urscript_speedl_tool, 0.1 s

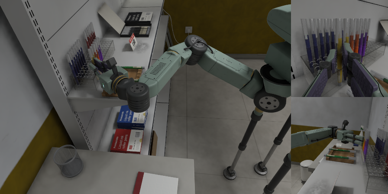R -214 414 635, -66 0 75, 75 1 66, 10. Base. Camera 728, -5 68 74, 100 7 0

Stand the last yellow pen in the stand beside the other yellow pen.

speedl(in_tool([0.000, 0.000, 0.000, 0.00, 0.00, 0.00]), a=5)
rq_move(201)
set_base([0.000, 0.000, 0.00])
